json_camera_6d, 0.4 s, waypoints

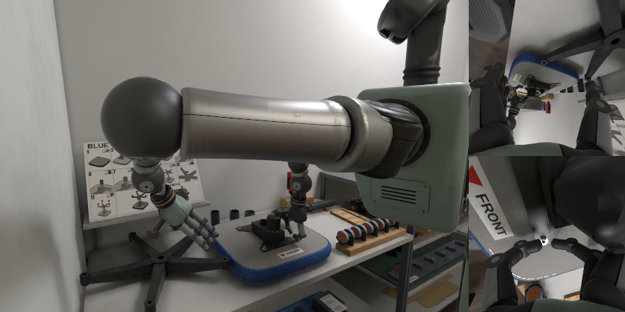R 231 317 1003, -5 93 35, -36 -35 87, 13, tips 0 -16 129, 23 102 129, 0 14 130, -23 103 129. L -127 225 740, 35 75 57, -80 -8 60, 126, tips 0 76 145, 23 -74 147, 0 -74 147, -23 -74 147. Base. Camera 568, -2 -99 -17
{"right": {"position": [0.231, 0.317, 1.003], "rotation": [-0.932, 0.079, -0.354, -0.359, -0.349, 0.866], "gripper": 0.013, "thumb": [0.000, -0.016, 0.129], "index": [0.023, 0.102, 0.129], "middle": [0.000, 0.014, 0.130], "ring": [-0.023, 0.103, 0.129]}, "left": {"position": [-0.127, 0.225, 0.740], "rotation": [-0.492, 0.660, -0.567, -0.799, -0.085, 0.595], "gripper": 0.126, "thumb": [0.000, 0.076, 0.145], "index": [0.023, -0.074, 0.147], "middle": [0.000, -0.074, 0.147], "ring": [-0.023, -0.074, 0.147]}, "base": [0.000, 0.000, 0.000]}

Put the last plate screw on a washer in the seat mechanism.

{"right": {"position": [0.232, 0.333, 1.004], "rotation": [-0.932, 0.079, -0.354, -0.358, -0.349, 0.866], "gripper": 0.013, "thumb": [0.000, -0.016, 0.128], "index": [0.023, 0.103, 0.129], "middle": [0.000, 0.014, 0.130], "ring": [-0.023, 0.102, 0.129]}, "left": {"position": [-0.127, 0.225, 0.740], "rotation": [-0.492, 0.660, -0.567, -0.799, -0.084, 0.595], "gripper": 0.126, "thumb": [0.000, 0.076, 0.145], "index": [0.023, -0.074, 0.147], "middle": [0.000, -0.074, 0.147], "ring": [-0.023, -0.074, 0.147]}, "base": [0.000, 0.000, 0.000]}
